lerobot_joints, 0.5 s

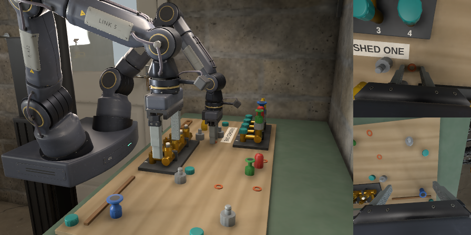R joints 5 20 3 92 -23 68 6, 468 -286 196, 0 0 -100, 1 -100 0, 110. L joints -4 39 -8 103 -24 40 17, 464 222 29, 0 0 -100, 1 -100 0, 41. Torso joints 512. Base. Camera 715 -909 447, -32 91 -27, 94 33 -3
{"right_j1.pos": 5.3, "right_j2.pos": 20.5, "right_j3.pos": 3.3, "right_j4.pos": 92.4, "right_j5.pos": -22.9, "right_j6.pos": 67.9, "right_j7.pos": 6.1, "right_grip.pos": 100, "left_j1.pos": -3.5, "left_j2.pos": 39.0, "left_j3.pos": -7.7, "left_j4.pos": 103.4, "left_j5.pos": -24.3, "left_j6.pos": 39.7, "left_j7.pos": 17.0, "left_grip.pos": 38, "t1.pos": 511.5, "forward.pos": 0.0, "left.pos": 0.0, "turn_left.pos": 0.0}

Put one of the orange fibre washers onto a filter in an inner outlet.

{"right_j1.pos": 5.3, "right_j2.pos": 20.5, "right_j3.pos": 3.3, "right_j4.pos": 92.4, "right_j5.pos": -22.9, "right_j6.pos": 67.9, "right_j7.pos": 6.1, "right_grip.pos": 100, "left_j1.pos": -3.5, "left_j2.pos": 39.3, "left_j3.pos": -8.1, "left_j4.pos": 104.0, "left_j5.pos": -24.5, "left_j6.pos": 38.0, "left_j7.pos": 17.5, "left_grip.pos": 19, "t1.pos": 511.5, "forward.pos": -0.1, "left.pos": 0.1, "turn_left.pos": 0.0}
